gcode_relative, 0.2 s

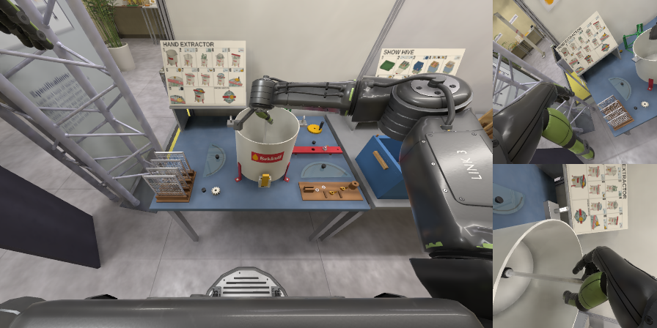R 643 -78 1024, 31 -51 -81, 86 51 1, 22, tips 15 21 124, 15 72 125, 7 44 73, -10 40 65, -22 40 57. L 395 362 1312, 0 0 -100, -100 0 0, 96, tips 15 12 123, 21 -106 124, 4 -106 125, -13 -107 122, -28 -104 102. Base. Camera 100 2 1397, 64 0 -77, 0 -100 0

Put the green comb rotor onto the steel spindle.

T1 G91 G1 X0.2 Y0.0 Z2.8
